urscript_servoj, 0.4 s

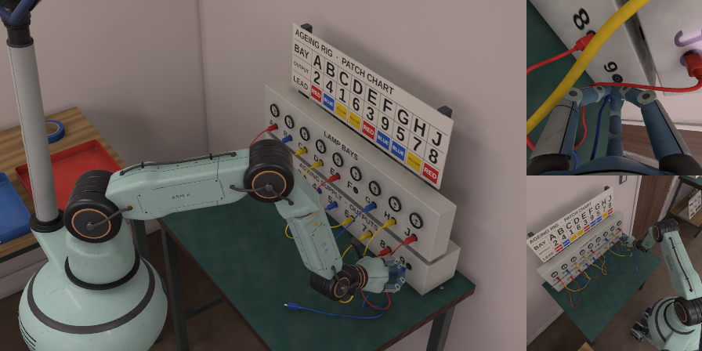R joints 34 66 92 -42 -53 75, 632 -297 831, 91 0 -41, 20 -86 46, 3, tips 0 -13 145, 2 1 142, -10 8 146. Torso joints 312. Base. Camera -317 -1074 2090, 44 64 -63, 82 -57 0
servoj([0.6017, 1.1550, 1.5979, -0.7293, -0.9310, 1.3143])
rq_move(250)
set_thumb([0.000, -0.013, 0.145])
set_index([0.002, 0.001, 0.142])
set_middle([-0.010, 0.008, 0.146])
set_torso([0.312])
set_base([0.000, 0.000, 0.0000])

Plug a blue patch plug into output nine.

servoj([0.5950, 1.1618, 1.5845, -0.7202, -0.9311, 1.3102])
rq_move(255)
set_thumb([0.000, -0.003, 0.140])
set_index([-0.005, -0.003, 0.137])
set_middle([0.003, -0.002, 0.137])
